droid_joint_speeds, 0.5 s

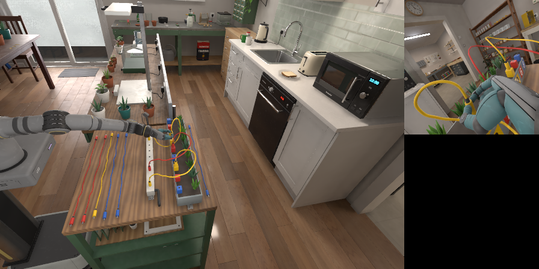R joints 8 80 41 56 32 -50 20, 780 66 924, 91 31 -28, 32 -95 -1, 3, tips 15 27 90, 15 48 91, 5 38 53. Torso joints 564. Base. Camera 696 -763 1595, 22 75 -63, 97 -24 6

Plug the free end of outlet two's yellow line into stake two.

[-0.02, 0.01, 0.00, -0.04, 0.17, 0.03, -0.23, 1.00, 0.000, 0.000, 0.000, 0.000, 0.000, 0.000, 0.000, 0.000, 0.000, 0.000, 0.000, 0.000, 0.000]
